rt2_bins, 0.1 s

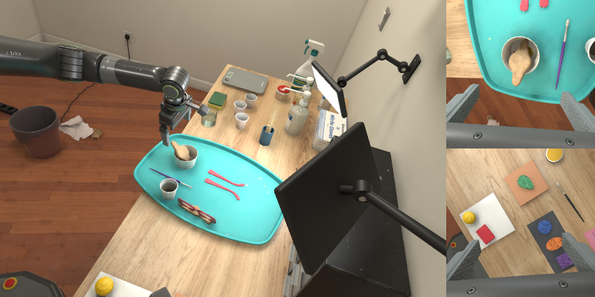R 597 44 258, 3 26 -96, 90 -43 -9, 110. L 422 626 174, -4 21 -98, -15 -97 -20, 110. Camera 697 -33 814, -12 70 -70, 94 30 14

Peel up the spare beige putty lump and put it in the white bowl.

1 128 128 128 128 128 128 0 128 128 128 128 128 128 0
